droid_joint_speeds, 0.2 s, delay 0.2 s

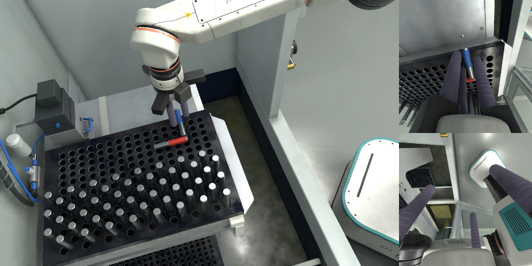R joints 136 17 81 100 100 107 -135, 430 64 291, 0 0 -100, 0 -100 0, 116. L joints 106 5 -55 44 80 -93 122, 742 537 43, 0 0 -100, -71 -71 0, 29. Torso joints 791. Camera 413 882 660, 34 -44 -83, -86 -50 -9

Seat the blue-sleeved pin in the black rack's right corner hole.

[0.00, 0.00, 0.00, 0.00, 0.00, 0.00, 0.00, 0.00, -0.02, 0.01, 0.00, -0.01, 0.01, 0.01, 0.00, 0.75, 0.000]
